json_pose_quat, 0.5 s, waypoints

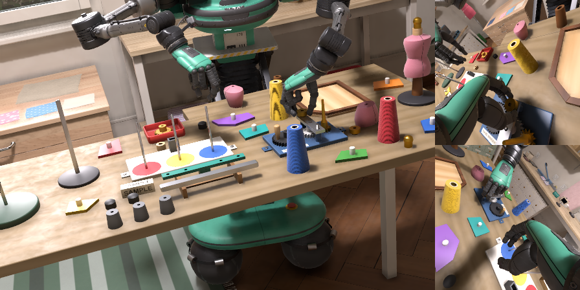R 517 -135 140, 0 0 -100, 71 71 0, 30, tips 15 24 125, 24 69 125, 6 69 126, -10 40 66, -22 39 60. L 573 112 64, 1 -2 -100, 54 84 -1, 24, tips 18 -27 124, 25 -67 125, 7 -66 125, -10 -43 56, -22 -42 51. Camera 2001 -187 671, -91 4 -42, 11 98 -14
{"right": {"position": [0.517, -0.135, 0.140], "rotation": [0.001, -0.383, -0.924, 0.002], "gripper": 0.030, "thumb": [0.015, 0.024, 0.125], "index": [0.024, 0.069, 0.125], "middle": [0.006, 0.069, 0.126], "ring": [-0.010, 0.040, 0.066], "little": [-0.022, 0.039, 0.060]}, "left": {"position": [0.573, 0.112, 0.064], "rotation": [0.006, 0.283, 0.959, -0.006], "gripper": 0.024, "thumb": [0.018, -0.027, 0.124], "index": [0.025, -0.067, 0.125], "middle": [0.007, -0.066, 0.125], "ring": [-0.010, -0.043, 0.056], "little": [-0.022, -0.042, 0.051]}}

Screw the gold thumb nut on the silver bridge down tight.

{"right": {"thumb": [0.015, 0.024, 0.124], "little": [-0.021, 0.039, 0.060]}, "left": {"position": [0.571, 0.112, 0.063], "rotation": [-0.002, -0.207, 0.978, -0.005], "gripper": 0.031, "thumb": [0.017, -0.024, 0.124], "index": [0.025, -0.069, 0.125], "middle": [0.007, -0.070, 0.125], "ring": [-0.010, -0.043, 0.057], "little": [-0.021, -0.042, 0.051]}}
